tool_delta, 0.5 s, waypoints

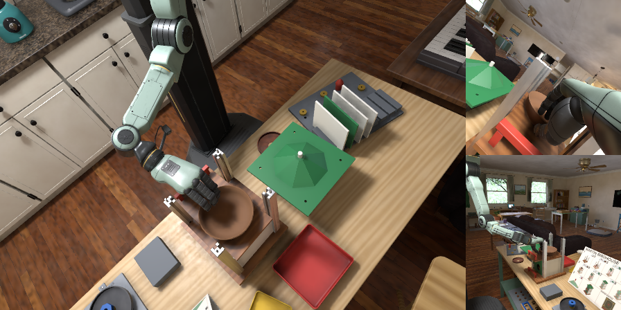R -193 705 302, 36 90 -25, 76 -44 -49, 21, tips 19 36 148, 27 75 150, 5 76 150, -16 76 146. Base. Camera 915, -15 85 51, 98 18 0

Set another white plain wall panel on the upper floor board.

R505527453501501496489t500504500i501497500m500496500r500497500 B500500500
